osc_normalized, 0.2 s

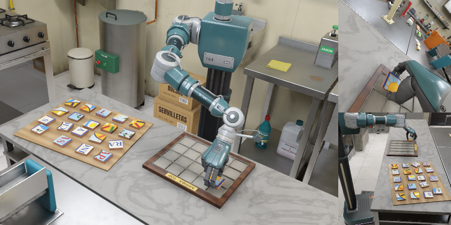R 605 155 59, 1 -1 -100, 97 -26 1, 49, tips 15 15 124, 24 79 125, 6 79 125, -10 42 56, -22 42 51. Base. Camera 1572 273 897, -82 -26 -52, -34 94 6

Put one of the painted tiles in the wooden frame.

[0.003, 0.078, -0.044, -0.001, 0.001, -0.007, 0.28, 0.000, 0.000, 0.000, 0.000, 0.000, 0.000, 0.000, 0.000, 0.000, 0.000, 0.000, 0.000, 0.000, 0.000, 0.000, 0.000, 0.000, 0.000]
